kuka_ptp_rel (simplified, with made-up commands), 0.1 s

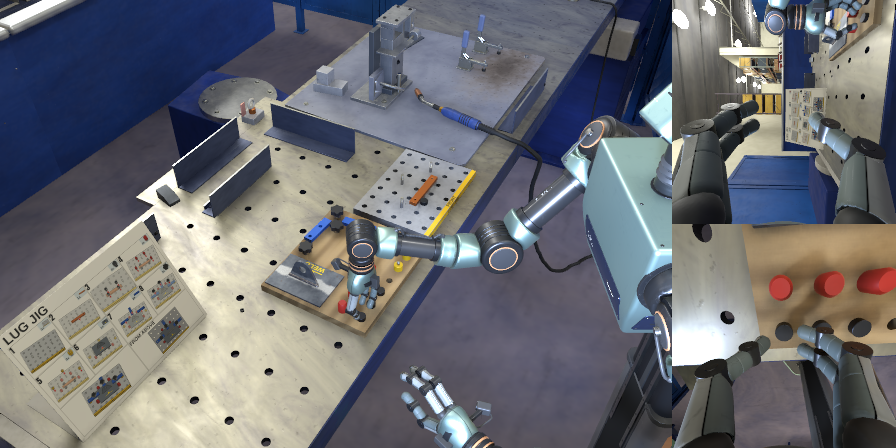R joints 35 -9 69 -8 -103 124, 591 -164 52, 0 0 -100, -51 -86 0, 29, tips 0 -24 145, 12 23 146, -12 23 147. L joints -15 42 117 125 -32 -85, 501 201 256, 65 -76 2, 5 2 -100, 55, tips 0 37 145, 12 -35 146, -12 -35 146. Torso joints 927. Base. Camera 589 884 1283, 4 -74 -67, -100 -3 -3

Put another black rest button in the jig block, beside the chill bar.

R: PTP_REL {A1 -0.12, A2 0.06, A3 -0.52, A4 0.06, A5 0.65, A6 0.05}
R: GRIP(29.1)
L: GRIP(55.5)
